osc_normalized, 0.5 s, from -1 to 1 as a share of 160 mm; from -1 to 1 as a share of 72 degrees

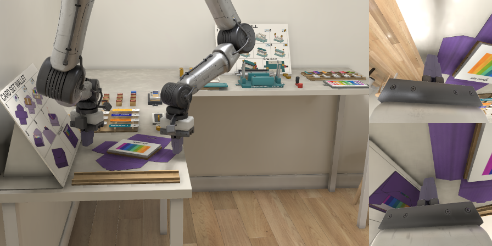R -203 27 832, -3 0 -100, 100 8 -3, 0. L 89 95 832, 3 0 -100, -100 -8 -3, 0. Base. Camera 707 -1215 1384, -39 87 -31, 91 42 1

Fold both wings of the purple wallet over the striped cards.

[0.002, 0.005, -0.113, 0.000, 0.000, -0.007, 1.00, -0.014, -0.019, -0.110, -0.001, -0.003, -0.003, 1.00, 0.000, 0.000, 0.000]
